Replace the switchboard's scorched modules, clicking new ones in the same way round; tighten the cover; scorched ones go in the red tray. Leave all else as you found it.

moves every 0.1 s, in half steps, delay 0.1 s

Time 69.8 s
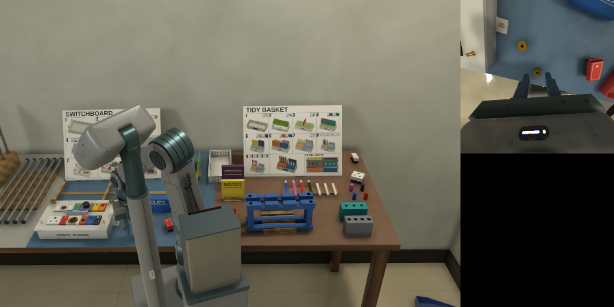C533 R407760525500600500599500513032e455647475

R500484500500582500500
R500492500500548500500
hold
hold
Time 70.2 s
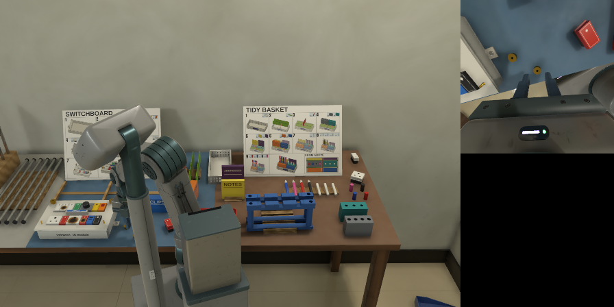C533 R407758525500600500597500474032e452648469

hold
R498498501
R494496502500502503500
R488490504499504506500
R481482508498508507500e511496514
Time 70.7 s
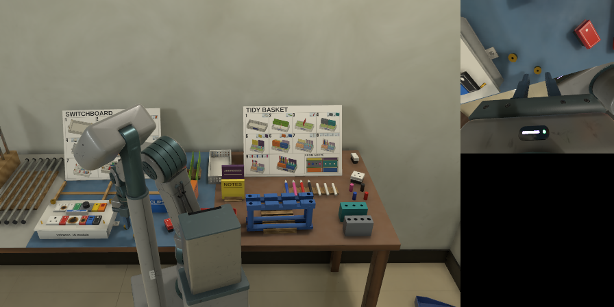C533 R407757525499600500596501474032e452648469

R472474513495512509500e519494526
R465468518493516513500e520492535
R459462520491518515500e522494536
R453454525490522516500e521494542
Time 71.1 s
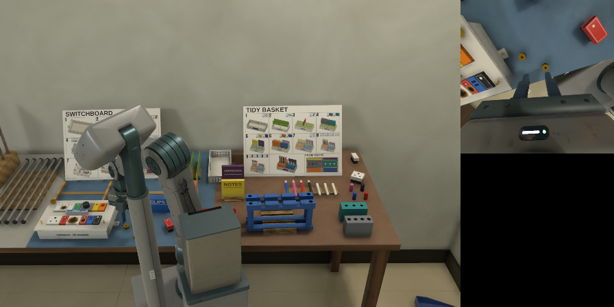C533 R401752528492600497593507465032e456647475

R450452530488526517500e520496551
R446450536485530517500e517496559
R446450541481532515500
R447452548477536513500
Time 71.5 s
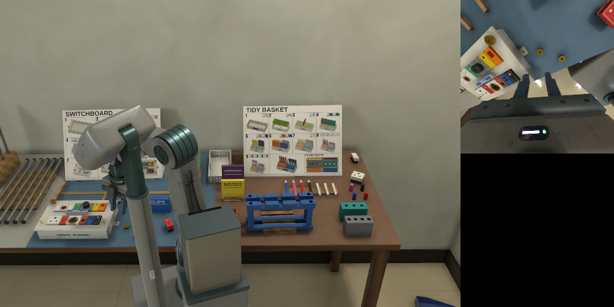C533 R390742534479597490584513448032e459646486

R447456553476538512500e496506575
R446464557475540507500e485510577
R442474559474540503500e472516577
R443486566473542499500e463522579
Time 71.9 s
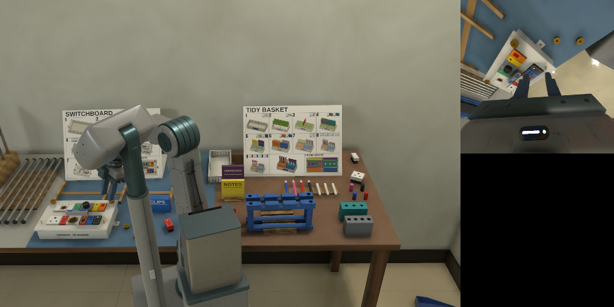C533 R379734545470593481567507426032e457648502

R444496568473542496500e451526573
R442506565475542492500e440530566
R441516561479542486500e430534557
R442524555483542483500e422538547
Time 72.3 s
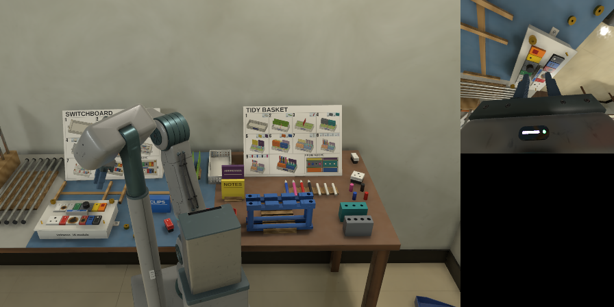C533 R368733558467591474542489410032e445654516

R439530549486540480500e414542536
R439534542490538478500e410546526
R437536533494534477500e406548514
R436534523498532476500e406548501
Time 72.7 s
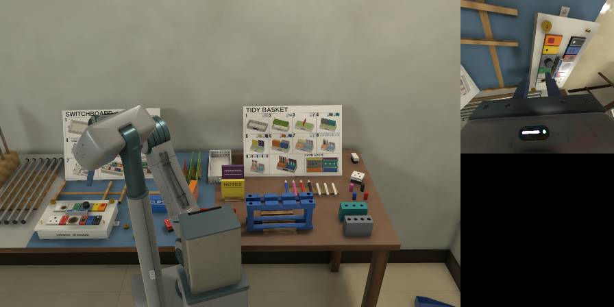C533 R356739568473592473514476404032e428663522

R436530513504530476500e410548490
R435526506508528475500e415548481
R436520497511524478500e419548473
R440516489513520482500e427544467
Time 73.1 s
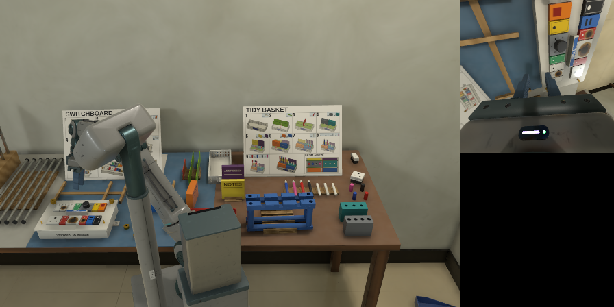C533 R343745570485597480490478403032e410673519

R444512481515518483500e436542462
R446508477516516485500e443538461
R449504475516512487500e449536462
R455504472514510492500e458530464
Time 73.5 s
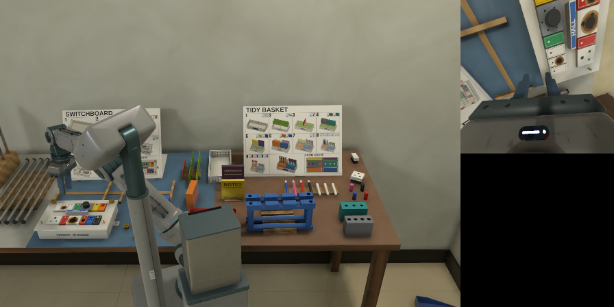C533 R332748567494599490476489403032e398681512

R463502473512508493500e466526468
R471500477511506494500e474520475
R478500482507504497500e481516479
R487500490504502499500
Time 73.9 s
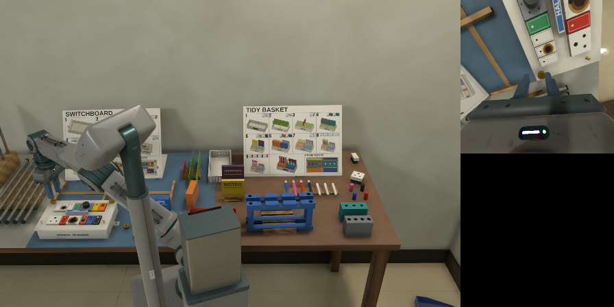C533 R325748562499600499471498404032e392685506

R493500495
R500498500502500499500
hold
hold
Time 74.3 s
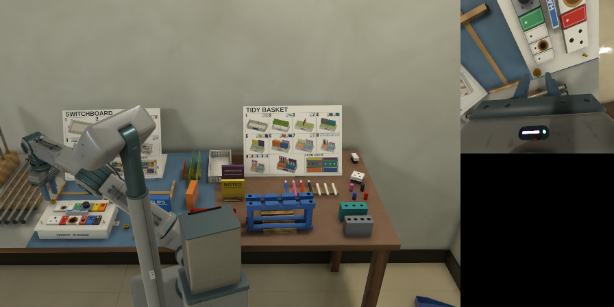C533 R323748561500600500470500405032e392686505

R500500500
R500502500500504500500
R500514500498520501500
R498526501498534501500
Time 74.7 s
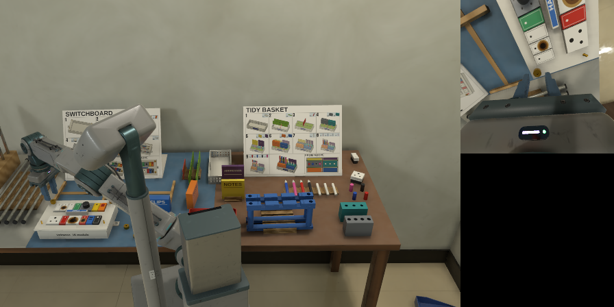C533 R323749561500600500466500406032e391686505

R500534500500528500500
R499530498
R500518500
R500506500500488500468
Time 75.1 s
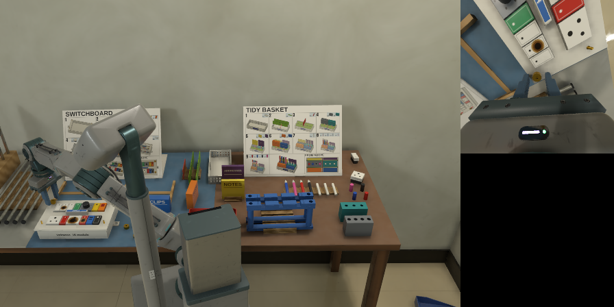C533 R323755561500600500454500411032e390688504

R501500502500446500500
R500500500500400500500
R500500500500374500500
R500500500500370500500
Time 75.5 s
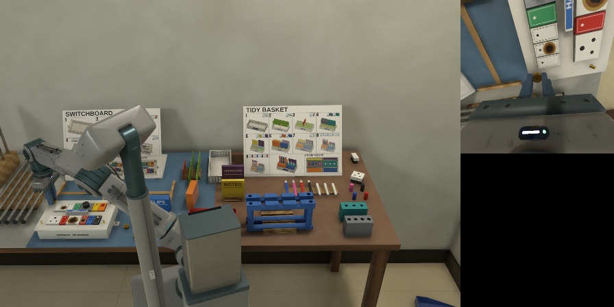C533 R323755561500600500509500400017e392686507

R500500500500370500500
R500500500500370500500
R500500500499370498500
R500500500499372498500
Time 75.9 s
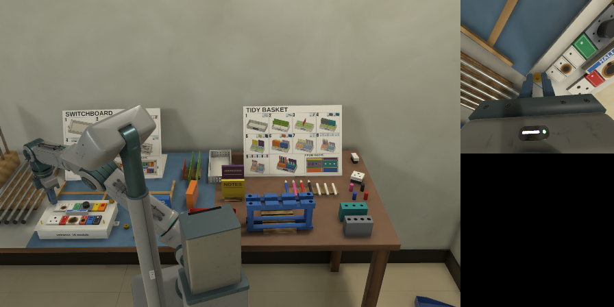C533 R323755561500600500583500445017e395684511

R501500502499372498500
R501500502500370500500
R501500502500370500500
R501500502500370500500
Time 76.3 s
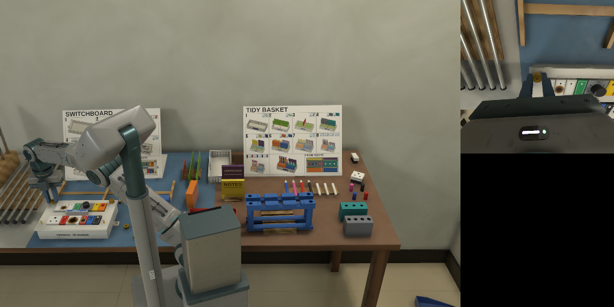C533 R323755561499600500595501530017e397683515

R501500502499370498500e507500515
R501500502500370497500
R501500502502372499500
R501500502500372500500
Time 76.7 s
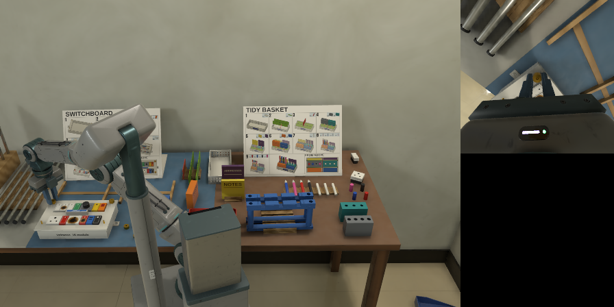C533 R323754561500600500536501593017e399683518

R501500502500370500500
R503500503502370499500
R503500503502370499500
R503500503502370499500
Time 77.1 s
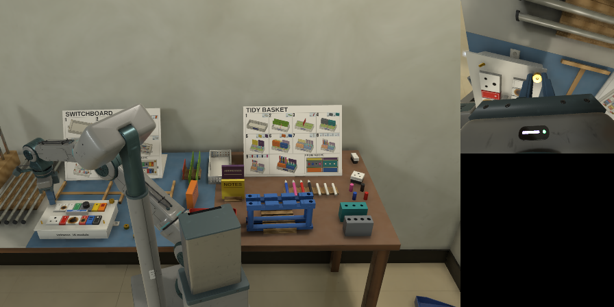C533 R323754561500600499450500587017e402683523

R503500503500370500500
R504500505500372500500
R504502505502372499500
R504502505502370499500
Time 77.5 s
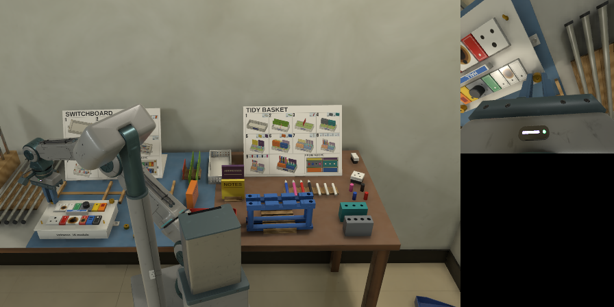C533 R323754560500600499401500516017e404684527

R504502505502370499500
R504502505500382500500
R502502506500426500500
R502502506500470500500
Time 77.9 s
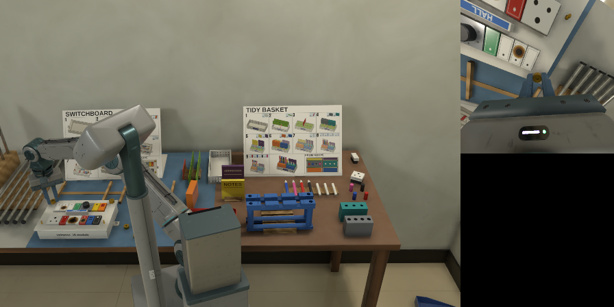C533 R323754560499600499418499443017e405685531

hold
hold
R503498503502552499515
R503496503502602499500
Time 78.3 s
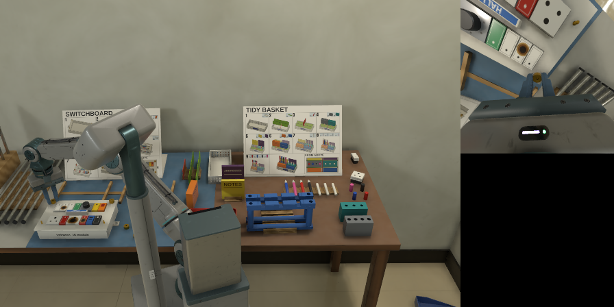C533 R323754561500600499414499449023e405685531

R501494502500630500500
R499496498501630502500
R499498498500630500500
R499500498500630500500
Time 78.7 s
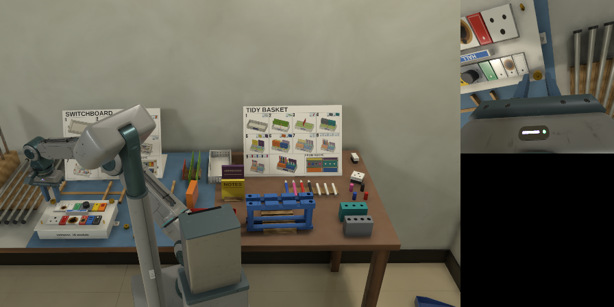C533 R323753561500600500407500536032e404684527

R499500498500630500500
R502500499500628500500
R502498499500628500500
R501500502500630500500
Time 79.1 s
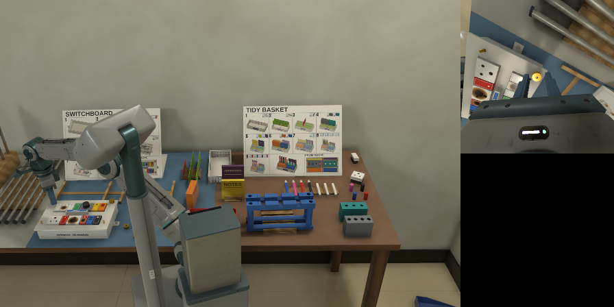C533 R323754561500600500469500595032e401683523

R500500500501630502500e487498472
R500500500501630502500
R502498499500630500500
R500498500498630501500
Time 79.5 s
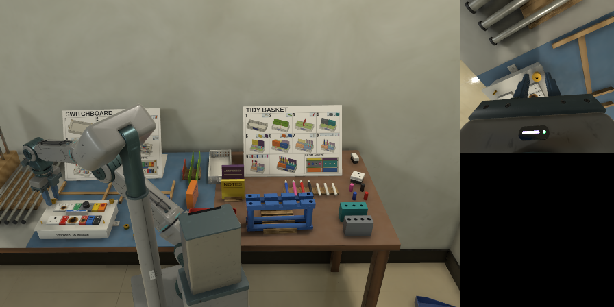C533 R323754561500600500555500584032e399683518

R500500500498630501500
R500500500500630500500
R500500500500630500500
R500500500500630500500
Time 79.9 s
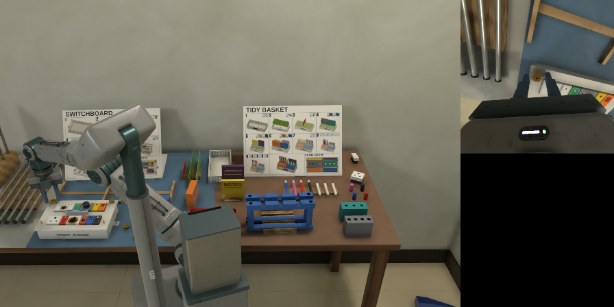C533 R323754561500600500600500509032e397684514

R502502499500628500500
R500504500500628500500
R500504500500630500500
R500502500500630500500
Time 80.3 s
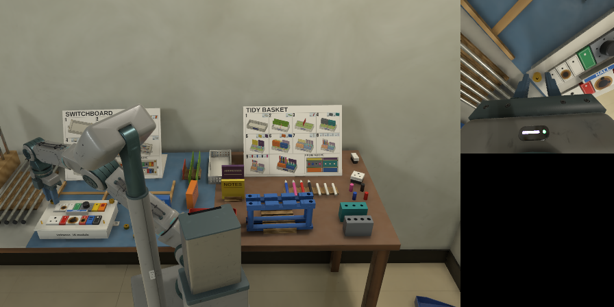C533 R323754561500600499570500428032e394685510

R500502500501630502500
R500502497501614502468e486506476
R502500499500530500500
R500500500500438500500
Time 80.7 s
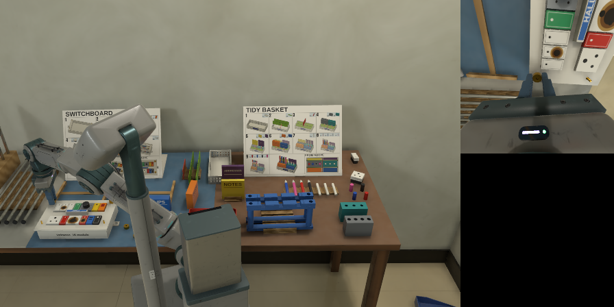C533 R323754561500600500510500401019e392686507

R500500500500382500500
R500500500500370500500
R501498502500370500500
R501498502500370500500
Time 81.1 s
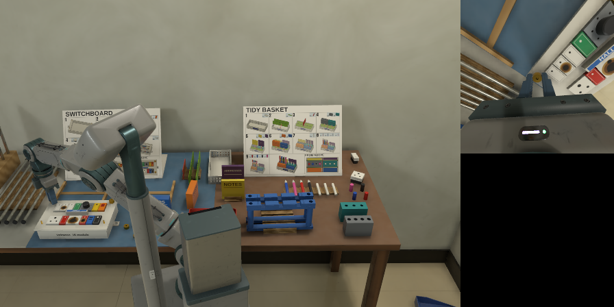C533 R323754561499600500581500442019e395684511

R501498502500370500500
R501498502502370499500
R501498502502370499500
R501500502502370499500
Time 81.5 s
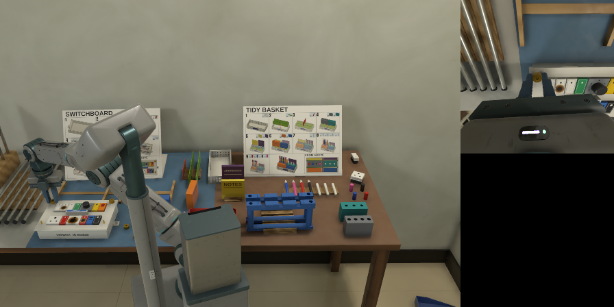C533 R323754561499600500596501527019e397683515

R501500502500370497500
R501500502500370497500
R501500502502370499500
R501500502500370500500
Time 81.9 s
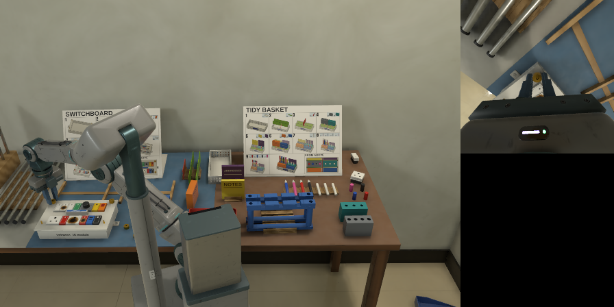C533 R323754561500600500539501592019e400683519

R501500502500372500500e507500515
R501500502502372499500
R501500502502370499500
R503500503502370499500
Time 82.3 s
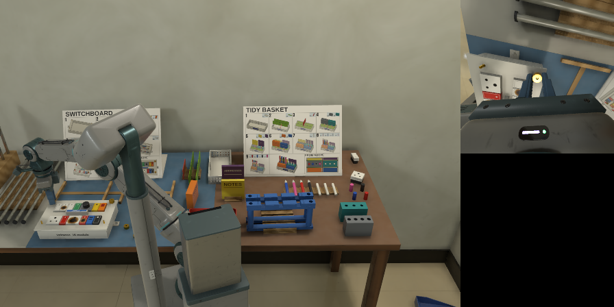C533 R323754561500600500452500588019e402683523

R503500503502370499500
R503500503500370500500
R503500503500370500500
R503500503502370499500
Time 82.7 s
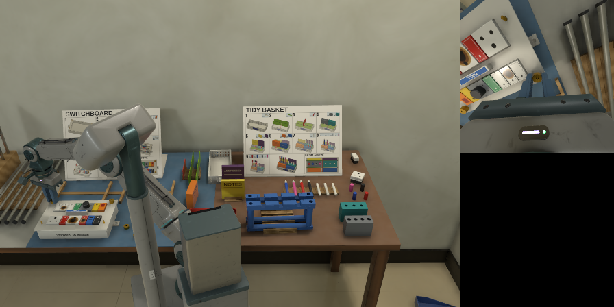C533 R323754561499600499402500518019e404684527

R503500503502370499500
R503500503502378499500
R503500503500420500500
hold
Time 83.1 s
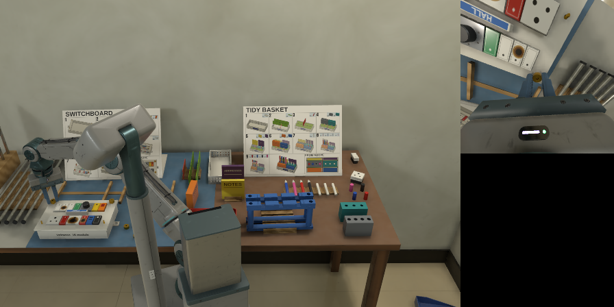C533 R323754560499600499418499443019e406685531

hold
hold
R503498503500550500513
R503496503500600500500
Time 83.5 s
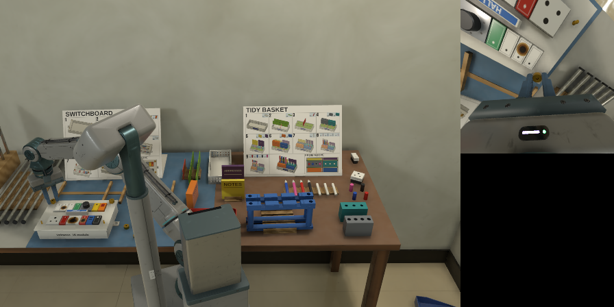C533 R323754561499600500414499449030e406685531

R500496500500628500500
R499496498500630500500
R500498500500630500500
R502498499500630500500
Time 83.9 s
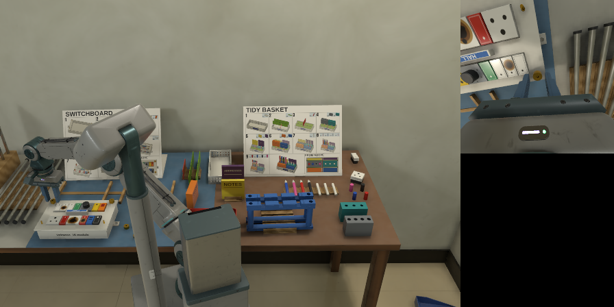C533 R323753561499600500406500535032e404684527

R500500497500630500500
R500500500500630500500
R500500500500630500500
R500500500500630500500
